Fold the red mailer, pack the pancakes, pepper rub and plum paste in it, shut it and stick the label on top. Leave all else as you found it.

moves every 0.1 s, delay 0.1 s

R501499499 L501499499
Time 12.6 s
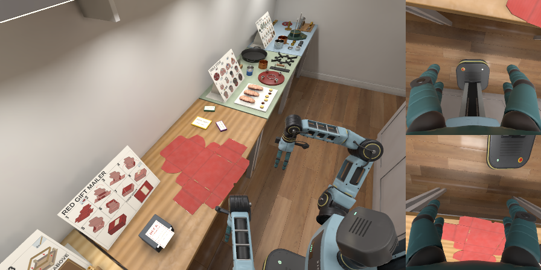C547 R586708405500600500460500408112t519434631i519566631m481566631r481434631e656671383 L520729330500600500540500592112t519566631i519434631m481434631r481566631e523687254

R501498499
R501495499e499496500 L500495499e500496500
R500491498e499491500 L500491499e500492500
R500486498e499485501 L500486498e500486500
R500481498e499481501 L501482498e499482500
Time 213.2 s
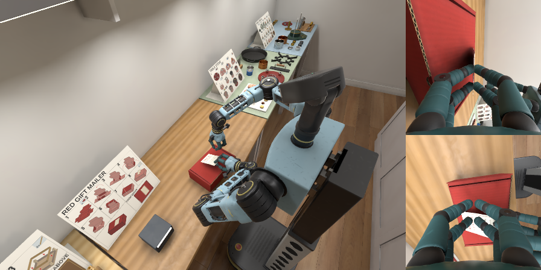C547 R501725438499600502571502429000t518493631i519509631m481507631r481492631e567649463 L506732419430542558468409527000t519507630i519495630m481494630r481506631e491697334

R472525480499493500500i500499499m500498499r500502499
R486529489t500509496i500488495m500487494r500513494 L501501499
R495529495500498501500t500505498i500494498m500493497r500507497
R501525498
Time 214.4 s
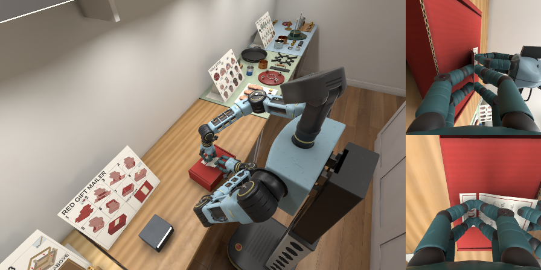C547 R491739431500600500577500436000t519497630i519506630m481505630r481495630e559658454 L506734418431544558467410528000t519507630i519495630m481495630r481506631e491698334

Lt500501500i500499500m500499500r500501500
Lt500503500i500497500m500497500r500503500
Lt500505500i500495500m500495500r500505500
Lt500512500i500486500m500488500r500513499
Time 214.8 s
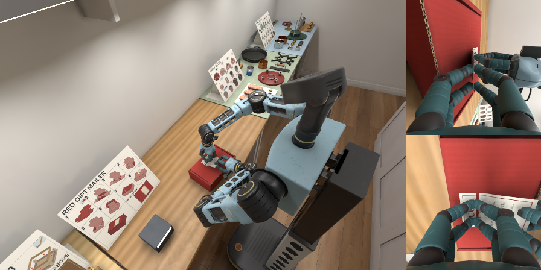C547 R491739431500600500576500436000t519497630i519506630m481505630r481495630e559658454 L506734418431543558467410528000t519509630i519493631m481492630r481508631e491698334

Lt500509501i500485500r500511500
Rt500519488i500470479m500470478r500530479 Li500485500m500492501r500508500
Rt500513492i500478486m500478486r500522486 Li500489500
Rt500507496i500487493m500487493r500512493 Lt500501500
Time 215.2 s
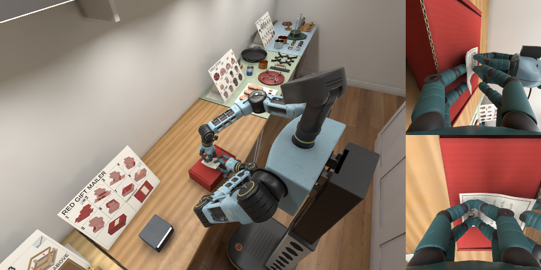C547 R491739431500600500576500436000t519497630i519506630m481505630r481495630e559658454 L506734418431543558467410528024t519518631i519478631m481482631r481519631e491698334

Rr500513493 Li500497500
Rt500518489i500473482m500472481r500527482 L503499497i500500499
Rt500524484i500464472m500464471r500536472 L506499495i500502500
L509499492i500503500
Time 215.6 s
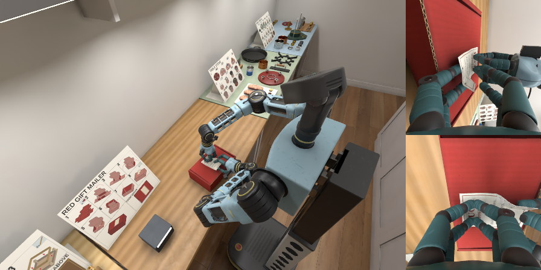C547 R491739431500600500576500436000t519497629i519507630m481505630r481495630e559658454 L506734418431543558467410528029t519519631i519474631m481481631r481519631e491698334

Rt500524484 L512498490500500499500i500505500
L514498488i500505499
Rt500525484i500464472m500463471r500536472 L515498487i500505499
L517498486i500505498
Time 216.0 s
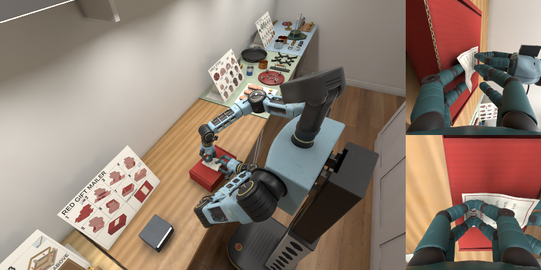C547 R491739430500600499577500436000t519497629i519506630m481505630r481496629e559658454 L509733416431543558467410528026t519519631i519477632m481481631r481519631e492699333

Rt500524484 L517498486i500505498
Rt500524484 L514499489i500506498
hold
Li500505497
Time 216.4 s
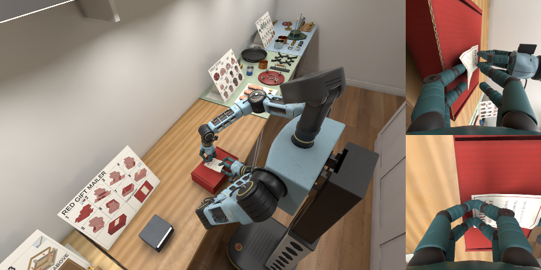C547 R491739430500600499577500436000t519497629i519506630m481505630r481496630e559657454 L514733412431543559467410528023t519519631i519480632m481481631r481519631e493700332

hold
Li500503498
Li500499501
Li500497502
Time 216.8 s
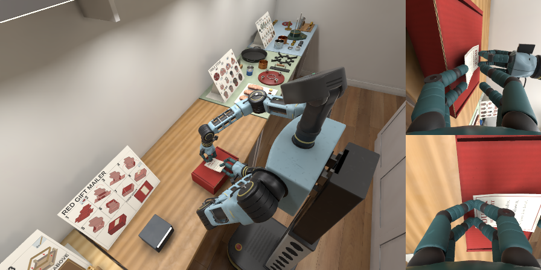C547 R491739431500600500577500436000t519497629i519506630m481505630r481495630e559658454 L515733412431544558466410528019t519519631i519484629m481481631r481519631e494700332

L499500501
Rt500519488i500470480m500470479r500530479 L499500502
Rt500513492i500478487m500478486r500522486 Li500499500
Rt500507497i500487494m500487493r500512493
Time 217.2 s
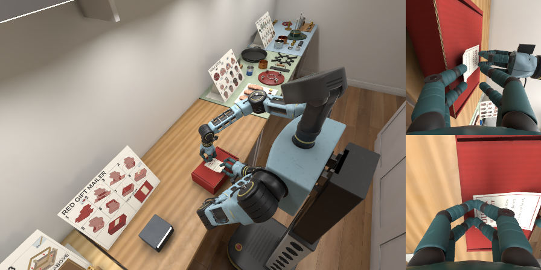C547 R491739431500600500577500436000t519497629i519507630m481505630r481495630e559658454 L514733412431544558466410528021t519519631i519481631m481481631r481519631e494700332

Rt500500499i500498499m500497499r500502499
Rt500499500i500499499m500499499r500501499
Rt500505498i500492496m500492496r500509496
Rt500516491i500477486m500477485r500524485 L502500498
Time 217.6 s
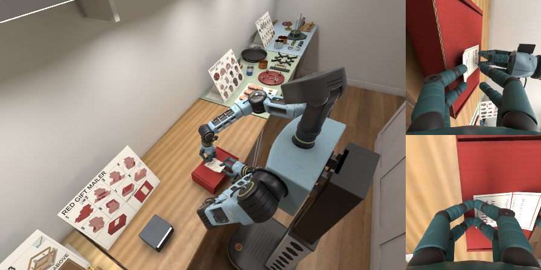C547 R491739431500600500576500436000t519495630i519507630m481506630r481494630e559658454 L514733412431544558466410528021t519519631i519482631m481481631r481519631e494700332

Rt500524484i500465474m500465473r500535473 L507499495
Rt500524484i500464473m500464472r500536472 L511499491
L513499489
L511499491
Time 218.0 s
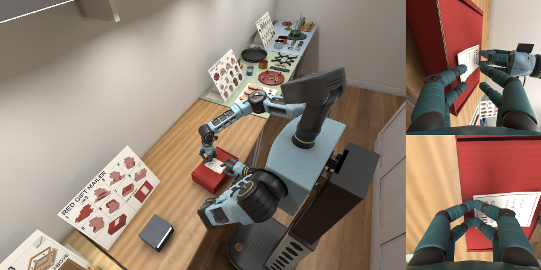C547 R491739431500600500576500436000t519497629i519506629m481505629r481495629e559658454 L517733410431544558466410528022t519519631i519481631m481481631r481519631e495701332

hold
Rt500524485
Ri500464474m500464473r500536473
hold
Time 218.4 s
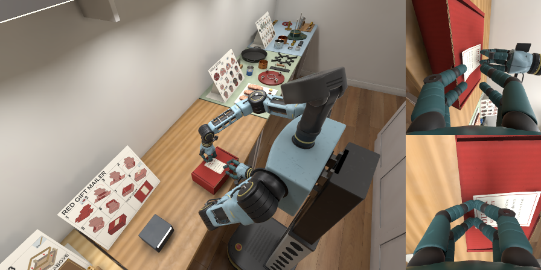C547 R491739431500600500576500436000t519497629i519506629m481505629r481495629e559658454 L519732408431544558466410528022t519519631i519481631m481481631r481519631e496701331

Rt500519489i500470481m500470480r500529480
Rt500513493i500478488m500478487r500521487 L495499492
Rt500506497i500488494m500487494r500512494 L485497478
Rt500499500i500498499m500497499r500502499 L476494465e473487470
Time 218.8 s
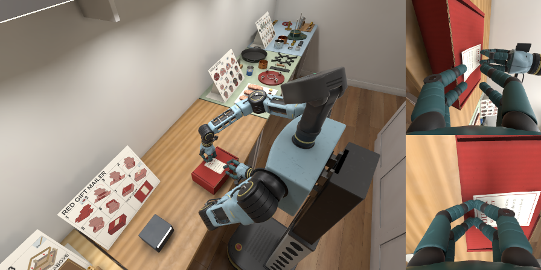C547 R491739431500600500576500436000t519497629i519507630m481505630r481495630e559658454 L518732407431544558466410528022t519519631i519481631m481481631r481519631e494701329

Rt500499500i500499499m500499499r500501499 L471493459
R505506497t500509495i500485492m500484491r500515491 L469492458
R512506491t500520488i500471480m500471479r500529479 L469493458
R519506486t500525484i500465473m500465472r500535472 L470493457
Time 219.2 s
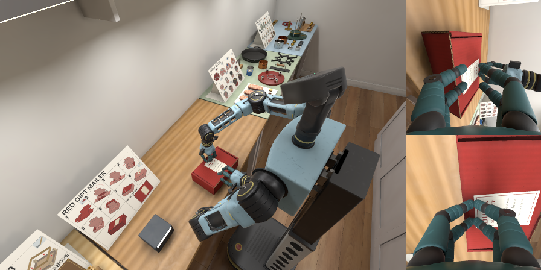C547 R491739430499600500576500436000t519495629i519507629m481505629r481494629e560657455 L508730393432544558466410528022t519519631i519481631m481481631r481519631e483694315

R523505482r500535473 L471492457
R524505481t500494502i500502502m500502502r500499502e506498506 L471492457
R525505481i500501502m500501502 L470492457
R524506482t500495502r500500502 L476494465
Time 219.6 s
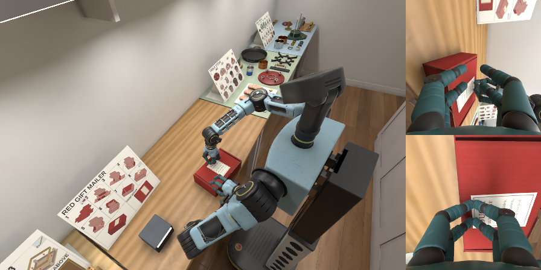C547 R498739425499600501576501436000t519494630i519506629m481505629r481493630e562656457 L497727378432544558466410528022t519519631i519481631m481481631r481519631e477682298

R525507482t500497501i500499501m500499501r500503501 L485496479
R525508482i500498501
R525508482499499498500t500510495i500486493m500486492r500516492
R526508482t500520489i500473482m500473481r500530481
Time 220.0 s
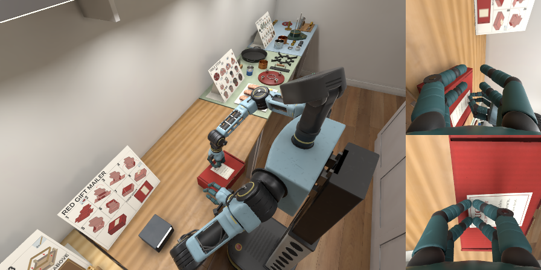C547 R504739419498600501576502435000t519489631i519505631m481505631r481491632e564656459 L492726371432544558466410528022t519519631i519481631m481481631r481519631e476677291

R526508482t500527483i500467472m500465471r500538470
R517507488t500524485i500469474m500467473r500536473
R501507501
R487506513
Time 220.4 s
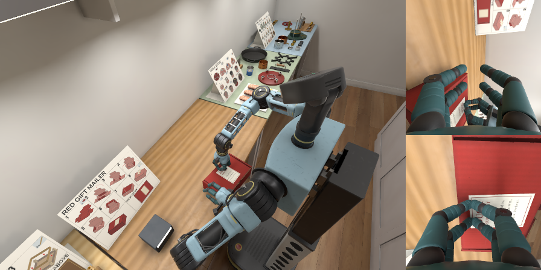C547 R511739414498600500577501436000t519492629i519502629m481503629r481493630e565656460 L492726371431544558466410528022t519519631i519481631m481481631r481519631e476677291

R478506520
R473506524e491501492
R472506525
R472506525t500523486
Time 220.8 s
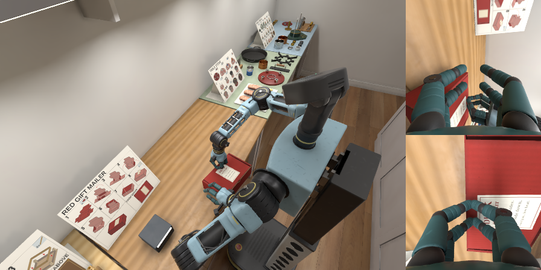C547 R504739420500600499577500436000t519493629i519502629m481503629r481494630e563656458 L492726371431544558466410528022t519519631i519481631m481481631r481519631e476677292

R474505524
R477502521
R481499517
R486495512 L503499499
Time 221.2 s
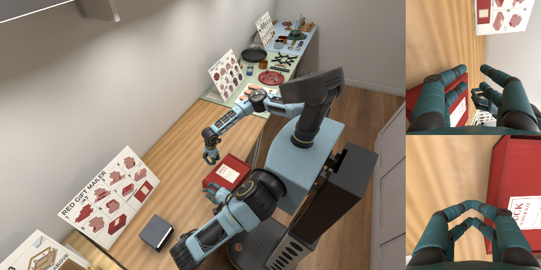C547 R494741428501600499577499436000t519493629i519502629m481503629r481494630e560658455 L491726371431544558466410528022t519519631i519481631m481481631r481519631e476677292

R493491507501500501500
R498486503t500518490i500476482m500473481r500528480
R501484501t500512494i500484489m500481488r500520487
R502486500t500505498i500493495m500491495r500511494
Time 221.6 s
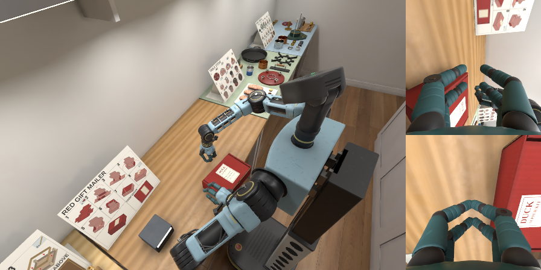C547 R491738430500600500577500436000t519493629i519502629m481503629r481494630e559656455 L492726371431544558466410528022t519519631i519481631m481481631r481519631e476677292

Rt500498501i500503500m500500499r500500499
Rt500497501i500503501m500502500r500499500
hold
Rt500503498i500495497m500494496r500507496
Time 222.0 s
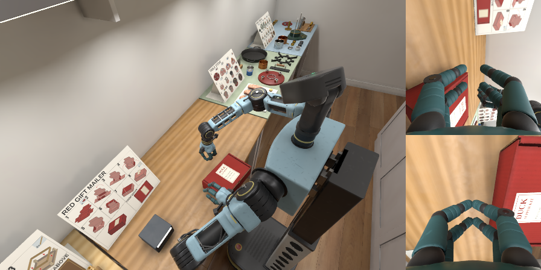C547 R491735430500600500577500436000t519490630i519506629m481506629r481492630e560655455 L492726371431544558466410528022t519519631i519481631m481481631r481519631e476677292

Rt500514492i500480487m500479486r500522486
Rt500523485i500468475m500468474r500533474
Rt500519488i500473479m500472478r500529478
Rt500512493i500481487m500480486r500521486 L502500499
Rt500506498i500490494m500489494r500512493
Rt500499501i500499500m500498499r500502499
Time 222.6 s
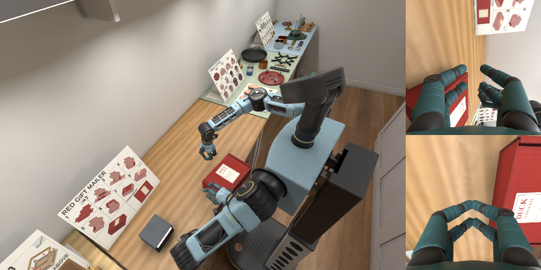C547 R491735430500600500577500436000t519493628i519503627m481504627r481494628e560655455 L492726371431544558466410528022t519519631i519481631m481481631r481519631e476677292

Rt500495502i500505502m500504502r500496501 L502499500
Ri500505502
Rm500503501
Rt500509496i500488493m500487493r500514493
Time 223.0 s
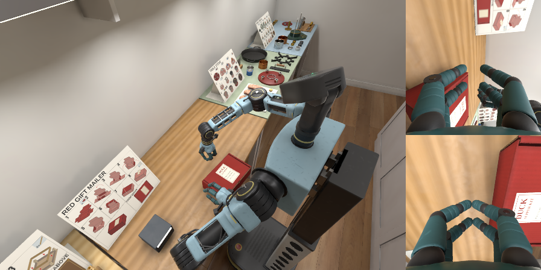C547 R491735430500600500577500436002t519489629i519507629m481507629r481491629e560655455 L492726371431544558466410528022t519519631i519481631m481481631r481519631e476677292

Rt500520489i500473481m500473481r500528481
Rt500524485i500467474m500469475r500532475
R507489498t500517489i500475481m500475480r500526480 L501500500
R515474496500501501500t500502498i500494495m500494494r500507494e510482513
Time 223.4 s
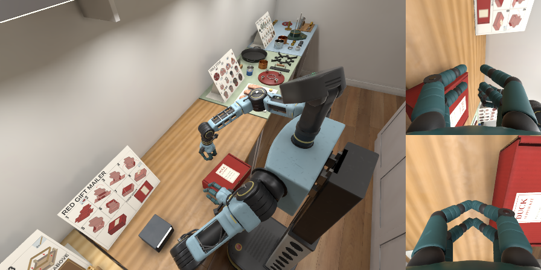C547 R492735430500600500577500436000t519493627i519503626m481504627r481494627e560655456 L492726371431544558466410528022t519519631i519481631m481481631r481519631e476677292

R529466499501503502500t500486503i500516503m500516503r500486503
R542470508502505503500t500481504i500523505m500523504r500479504
R552477516502507503500t500484504
R557482520502508504500t500492502i500513503m500513503r500488503
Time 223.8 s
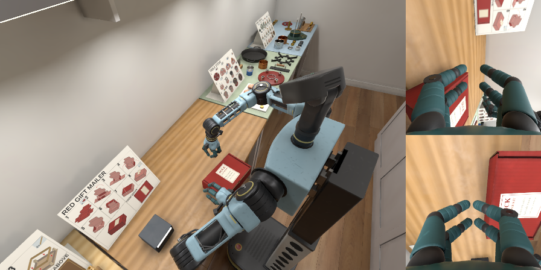C547 R501725431497600502574504433021t519479630i519516629m481518629r481482629e571647465 L492726371431544558466410528022t519519631i519481631m481481631r481519631e476677292

R557483521503508504500t500499500m500504501r500496501
R558484521503508504500t500501500i500501500m500500501r500500501
R557484521503508503500t500502500i500499500m500498500r500502500e560487517 Le500501501
R557484521503509503500m500498500e563487513
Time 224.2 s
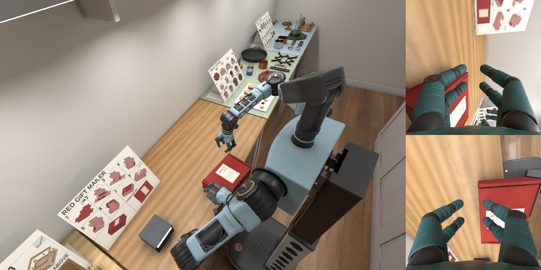C547 R521719438491599506567511427032t519476631i519524631m481525631r481475631e592643474 L492726371431544558466410528022t519519631i519481631m481481631r481519631e476677292

R557484521503509503500i500498500m500498500r500502500
R557484521502509503500t500501500m500498500
R546488516502507503500t500501500r500502500
R527493509i500499500
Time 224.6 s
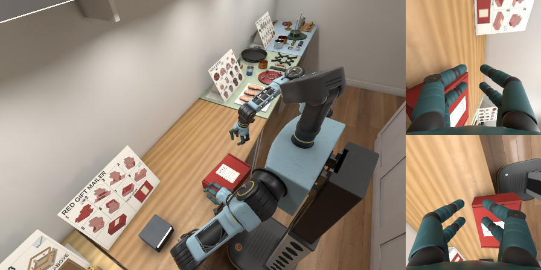C547 R538714445487599510560515421029t519477631i519523631m481523631r481477631e609641476 L492726371431544558466410528022t519519631i519481631m481481631r481519631e476677292

Rt500501500m500499500
hold
Rt500501500i500499500m500499500r500501500
Rm500499500
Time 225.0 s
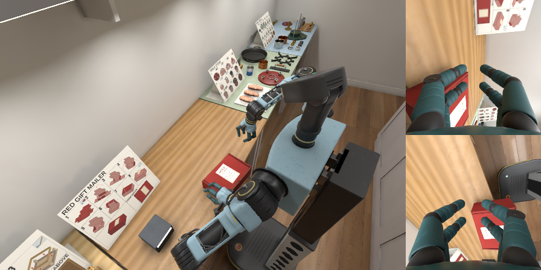C547 R544713447486598511557517419027t519478631i519522631m481522631r481478631e618641475 L492726371431544558466410528022t519519631i519481631m481481631r481519631e476677292

hold
Rt500505500i500495500m500495500r500505500 L507500498
R501499499r500505500 L525504494498501497500e504513510
Rt500505500r500505500 L546509490495501495500e511527514
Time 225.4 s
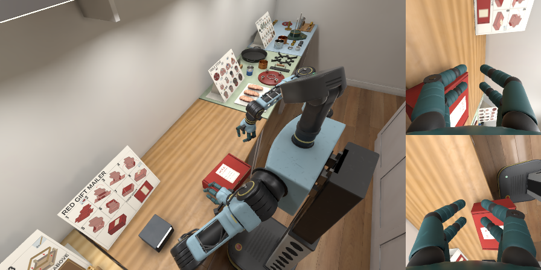C547 R544712447486598511557517419023t519481631i519520631m481520631r481480631e618641475 L493726371431544558466410528022t519519631i519481631m481481631r481519631e476679292

Rt500505500i500495500m500495500r500505500 L560512487493502493500e525537510
Rt500505500i500496500m500496500r500505500 L565513488493502492500e539542500
Rt500505500i500496500m500496500r500505500 L563515494493501492500e546541497
Rt500505500i500495500m500496500r500505500 L558518503493501492500e550539501
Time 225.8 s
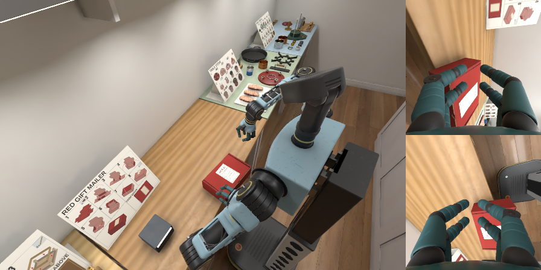C547 R544712447486598511557517419011t519487631i519514631m481515631r481486631e618641475 L513731367437554555460416536022t519519631i519481631m481481631r481519631e488692294

Rt500505500m500496500r500505500 L551523519493501492500e548537512
Rt500505500i500495500m500496500r500505500 L545528532493501491500e544534525
Rt500505500i500495500m500496500r500505500 L541530541494500491500e540529535
R496501499500499499500t500504500i500495500m500496500r500505500 L537530542494500492500e535523538
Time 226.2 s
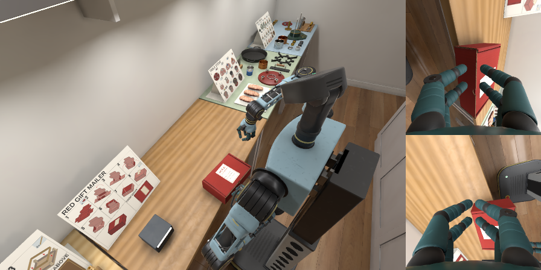C547 R544712447486598511557517419001t519493631i519510631m481510631r481491631e618641475 L531739374442564550452423543022t519519631i519481631m481481631r481519631e504705301

R481505495499498498500i500495500m500496500 L525527536496500494500
R463510490498496497500m500495500 L511523528
R450513487498494497500t500504498i500496498m500497498r500504498 L494515522501501499500
R445514485498493497500t500505498i500494497m500495498r500506497 L483508520503501502500
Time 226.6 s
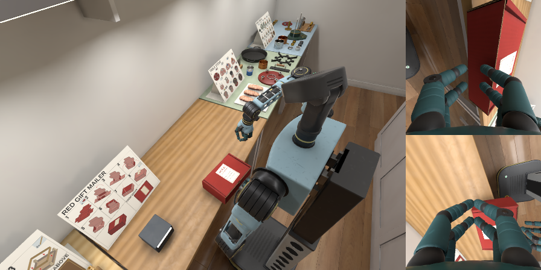C547 R537715446489599509559514421000t519494632i519507632m481508632r481494632e605641476 L540749386445570547448428546022t519519631i519481631m481481631r481519631e511709311

R445514485498493497500 L477503520504501503500
R446514485497494497500m500495498r500506497e440506486 L477501520504501504500
R446514486497494497500r500506498 L477500520504501504500
R446514486497494497500 L477500519504500505500
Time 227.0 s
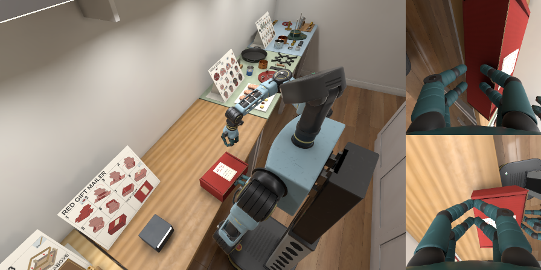C547 R518720441494600506566508425000t519495631i519507631m481508631r481495631e583644472 L532750393443565550451424543022t519519631i519481631m481481631r481519631e508708314

R446514486498493497500 L476500519504500505500
R445514486498494497500 L476501519505500505500
R446514486498494498500t500503498 L477501520505500504500
R450513487498494498500r500505497 L477501520504500504500
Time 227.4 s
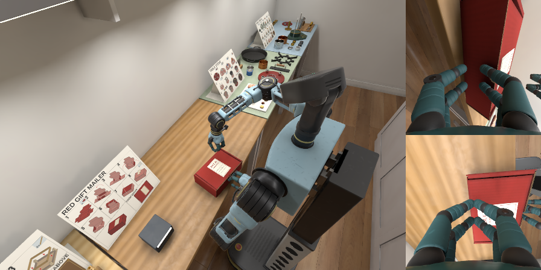C547 R499725437499600502572502430000t519495631i519507631m481508631r481495631e565649461 L524750401439559553456420539022t519519631i519481631m481481631r481519631e505707316

R467508491 L477500520504500504500r500501501
R484503495i500495498m500496498 L479500518504501504500
Rr500505498 L486500512503501503500
R501499500500500501500
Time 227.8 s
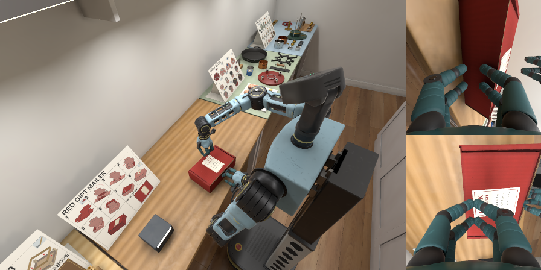C547 R488728434501600500575500434000t519495631i519507631m481508631r481495631e558652455 L515751408437554556459416535022t519519631i519481631m481481631r481519631e503706319

hold
Rt500503499i500496498
Rr500504498
hold
R501500500t500502498
R499507500m500496498 Lr500501500
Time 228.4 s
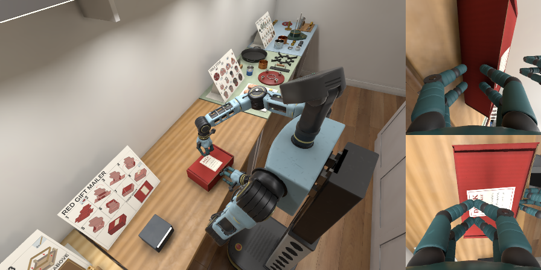C547 R488728434500600500575500434000t519495631i519507631m481508631r481495631e558652455 L515751408437553557460415535022t519519631i519481631m481481631r481519631e502706319

R497517499500499500500i500496498
R495524498
R495526497
R497523498500499501500e493510490
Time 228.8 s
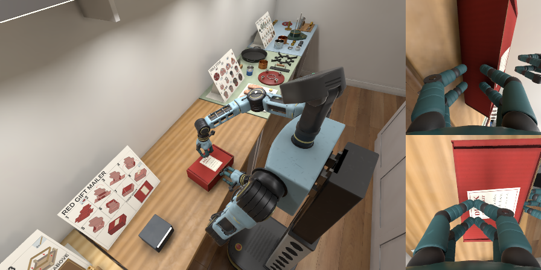C547 R486734434501600500575499434000t519494630i519507631m481508631r481495631e556656452 L515751408437553557460415535022t519519631i519481631m481481631r481519631e502706319

R499518499
R505512496m500497498 L501499500
R513506490 Lt500501501
R520506484t500508496i500489494m500488494r500512494
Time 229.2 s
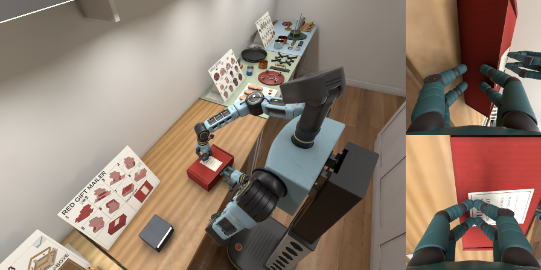C547 R486739433499600500576501435000t519494630i519507630m481508630r481495630e556657451 L515751408437553557460415535022t519519631i519481631m481481631r481519631e502706319

R524506481t500518490i500475484m500474484r500526483 L500500500r500499500
R524506480t500526483i500464472m500463472r500536471
R524506480
R524505480t500525484 Lt500501500
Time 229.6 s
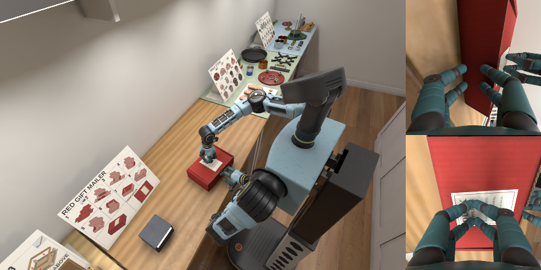C547 R493739427499600500576501435000t519496629i519505629m481506629r481497629e560657455 L515751408437553557460415535022t519519631i519481631m481481631r481519631e503706319

R524505480m500465473
R525505480i500465473 Lr500501500
R524506481t500526484i500464473m500464473r500536472e504499504 Lt500501500
R520506484
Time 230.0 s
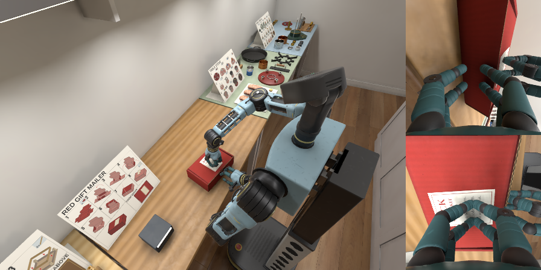C547 R499740421499600501576501435000t519496629i519505629m481506629r481497629e562656457 L515751408437553556460415535022t519519631i519481631m481481631r481519631e502706319

R513505490
R507500495
R504493498i500464472
R503485499
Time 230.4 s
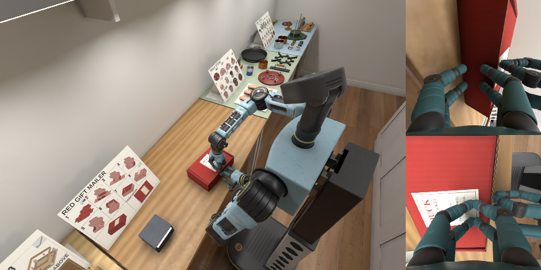C547 R504740417499600500576501435000t519496630i519505630m481506630r481497630e562655458 L515751408437553557460415535022t519519631i519481631m481481631r481519631e502706319

R501478500r500536471
R501481500
R501489499
hold
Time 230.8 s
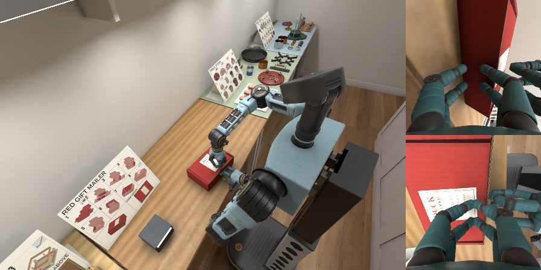C547 R505734417500600500576500435000t519496630i519506630m481506630r481497630e563652459 L515751408437553556460415535022t519519631i519481631m481481631r481519631e502706319

hold
hold
Rt500520488i500470479m500471480r500529479
R503496502t500516490i500475483m500476484r500524483 L501498497
R510483512t500507495i500486490m500486491r500513490 L505490485500499501500
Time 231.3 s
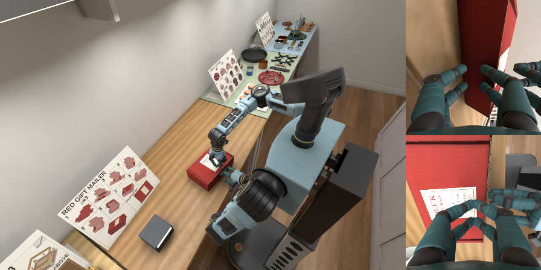C547 R505733418500600500576500435000t519496630i519506630m481506630r481497630e563652459 L515751408437553557460415535022t519519631i519481631m481481631r481519631e502706319

R520471524501502500500t500491499i500505498m500505498r500493498 L505482472501499501500
R530467533502504502500t500481501i500517501m500517501r500480501 L495478461501499502500
R536470536502507503500t500481502i500519502m500518502r500480502e545478528 L480478457502499502500
R540476538503509504500t500487502i500515502m500514502r500485502e552480526 L469478455502499503500e469476459
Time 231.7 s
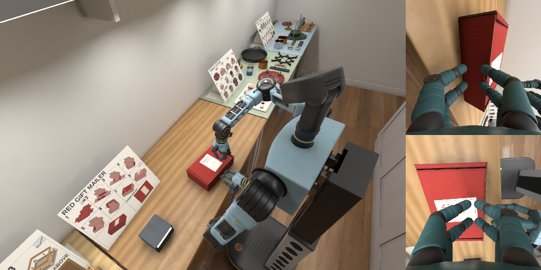C547 R511724426498600501574502433012t519485630i519513629m481514629r481487630e571648465 L514745399436552557461415534022t519520631i519481631m481481631r481519631e500705313

R542480539504510505500i500507501m500506501 L465478454503499503500e468470457
R544483540504511505500t500500501i500502500r500498500 L464478454503500504500
R545483540504511505500t500501500i500499500 L467480458
R546483540504512505500m500499500r500501500 L478486471
